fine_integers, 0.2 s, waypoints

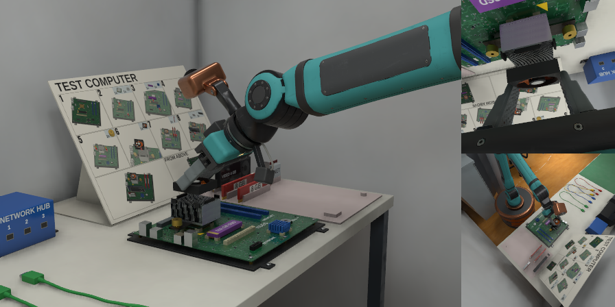R 735 274 101, 64 36 -67, -49 87 0, 55. Camera -272 720 388, 87 -45 -22, -46 -89 -1
73510,27408,10065,-5930,22471,2613,5516

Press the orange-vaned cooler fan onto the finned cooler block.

73520,27367,9748,-5928,22469,2608,4539
